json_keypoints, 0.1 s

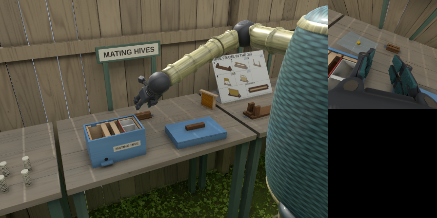R 804 27 1045, 72 -18 -67, -24 -97 -1, 48. Base. Camera -78 685 1553, 67 -60 -44, -67 -74 -2
{"arm": {"points": [716.7, 48.6, 1124.6, 812.1, 60.5, 1045.0, 795.4, -5.8, 1044.5]}, "base": [0.0, 0.0, 0.000]}

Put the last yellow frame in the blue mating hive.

{"arm": {"points": [713.6, -4.6, 1125.7, 808.2, 8.5, 1045.5, 792.7, -58.2, 1045.5]}}
